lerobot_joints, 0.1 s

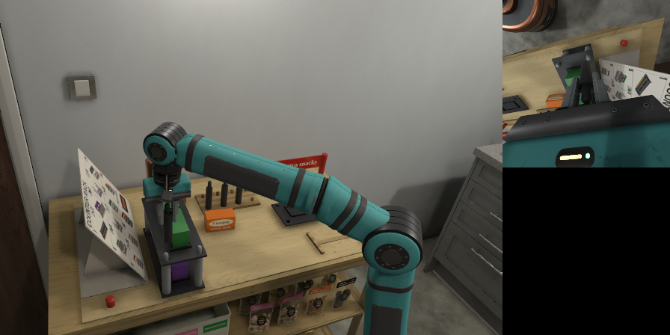R joints -57 6 79 0 95 50, 415 544 298, 0 0 -100, -13 99 0, 24. Camera -412 613 985, 80 -28 -53, -26 -96 10
{"j1.pos": -57.0, "j2.pos": 5.7, "j3.pos": 78.9, "j4.pos": -0.2, "j5.pos": 95.2, "j6.pos": 49.6, "grip.pos": 22}

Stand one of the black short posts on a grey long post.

{"j1.pos": -57.6, "j2.pos": 5.3, "j3.pos": 82.2, "j4.pos": 0.0, "j5.pos": 92.1, "j6.pos": 50.3, "grip.pos": 15}
